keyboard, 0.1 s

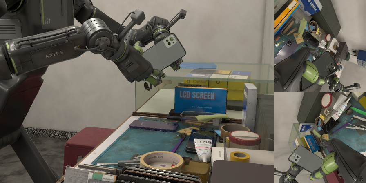R 34 99 884, 31 0 95, 55 82 -18, 96, tips 15 -11 123, 23 103 125, 7 106 125, -10 40 66, -21 39 60. L 93 79 969, -29 0 -96, -55 -82 16, 75, tips 14 -3 124, 23 -93 125, 6 -93 125, -10 -43 56, -22 -42 51. Base. Camera 349, 0 21 98, 100 1 0

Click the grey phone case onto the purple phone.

R> d2 w5 L> x14
